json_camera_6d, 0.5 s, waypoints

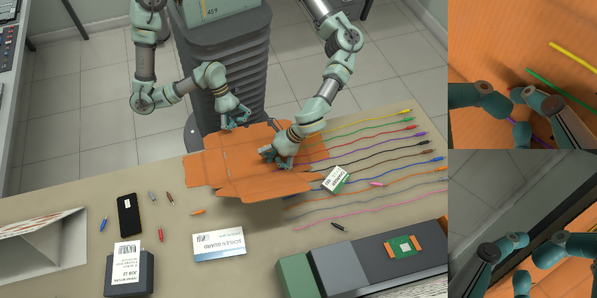R 51 -80 1134, 39 81 44, 45 25 -86, 10, tips 0 0 147, 16 10 108, -17 9 109. L 163 37 1039, -39 52 76, 30 -71 64, 14, tips 0 -8 142, 17 -9 108, -16 -10 108. Base. Camera 944, -7 -49 -87
{"right": {"position": [0.051, -0.080, 1.134], "rotation": [0.808, -0.528, 0.263, 0.446, 0.255, -0.858], "gripper": 0.010, "thumb": [0.000, 0.000, 0.147], "index": [0.016, 0.010, 0.108], "middle": [-0.017, 0.009, 0.109]}, "left": {"position": [0.163, 0.037, 1.039], "rotation": [-0.871, -0.476, -0.120, 0.300, -0.711, 0.636], "gripper": 0.014, "thumb": [0.000, -0.008, 0.142], "index": [0.017, -0.009, 0.108], "middle": [-0.016, -0.010, 0.108]}, "base": [0.000, 0.000, 0.000]}

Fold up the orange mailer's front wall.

{"right": {"position": [0.055, -0.077, 1.074], "rotation": [0.826, -0.492, 0.273, 0.405, 0.182, -0.896], "gripper": 0.010, "thumb": [0.000, 0.001, 0.147], "index": [0.017, 0.010, 0.109], "middle": [-0.017, 0.009, 0.109]}, "left": {"position": [0.167, 0.041, 1.051], "rotation": [-0.878, -0.464, -0.119, 0.299, -0.724, 0.622], "gripper": 0.022, "thumb": [0.000, 0.020, 0.155], "index": [0.016, -0.010, 0.108], "middle": [-0.016, -0.010, 0.109]}, "base": [0.000, 0.000, 0.000]}
